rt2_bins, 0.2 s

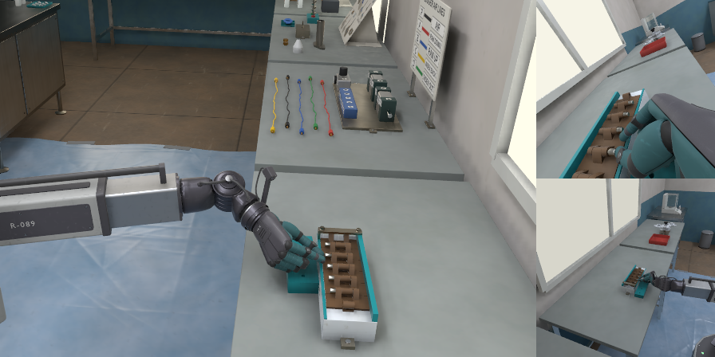R 437 -671 942, 45 -79 -42, -88 -48 -4, 0, tips 12 37 122, 16 59 122, 6 36 87, -8 31 78, -18 32 71. Base. Camera -462 -1048 1583, 78 44 -44, 50 -86 4

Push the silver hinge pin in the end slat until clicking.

0 129 126 128 128 128 128 255 128 128 128 128 128 128 128 128 128 128 128 128 128 128 128 128 128 128
